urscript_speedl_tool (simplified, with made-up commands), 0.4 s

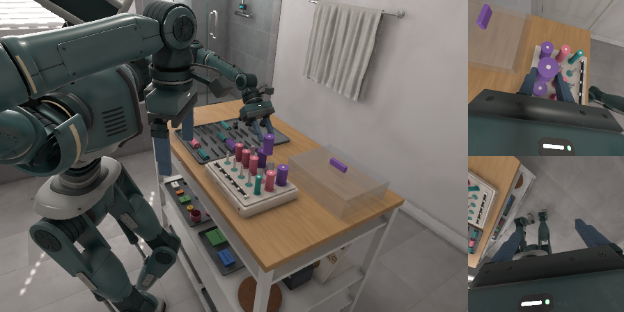R -89 283 463, 0 100 0, -18 0 -98, 110. L 134 488 904, 36 71 -60, -87 1 -50, 36. Base. Camera 662, 2 53 85, 100 -5 0

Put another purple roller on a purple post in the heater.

right: speedl(in_tool([0.000, 0.000, 0.000, 0.00, 0.00, 0.00]), a=5)
right: rq_move(0)
left: speedl(in_tool([0.028, -0.007, 0.049, -0.02, 0.00, -0.02]), a=5)
left: rq_move(253)
set_base([0.000, 0.000, 0.000])
